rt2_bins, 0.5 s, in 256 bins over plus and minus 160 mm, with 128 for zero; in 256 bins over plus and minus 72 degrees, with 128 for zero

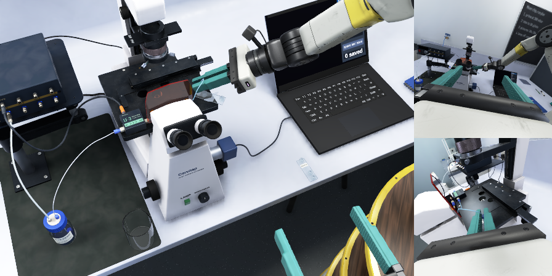R 769 -160 1009, 82 33 -46, 37 -93 -1, 8. L 427 216 1212, 60 -79 -9, -80 -60 4, 110. Camera 492 512 1791, 21 -55 -81, -93 -35 0

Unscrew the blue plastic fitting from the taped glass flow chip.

0 129 128 128 128 129 177 243 128 128 128 128 128 128 0
